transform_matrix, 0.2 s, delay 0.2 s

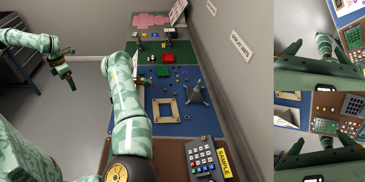R 461 -159 372, 1 0 -100, -40 -92 0, 110. L 391 205 337, 0 0 -100, 0 -100 0, 110. Base. Camera 259 -467 848, 46 53 -71, 72 -69 -5
right matrix: 0.918 -0.397 0.009 0.461 -0.397 -0.918 -0.001 -0.159 0.009 -0.003 -1.000 0.372; gripper: 0.110
left matrix: 1.000 0.001 0.000 0.391 0.001 -1.000 0.000 0.205 0.000 0.000 -1.000 0.337; gripper: 0.110
base: 0.000 0.000 0.000

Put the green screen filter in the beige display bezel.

left matrix: 1.000 0.001 0.001 0.391 0.001 -1.000 -0.001 0.206 0.001 0.001 -1.000 0.337
base: 0.045 0.036 -0.003
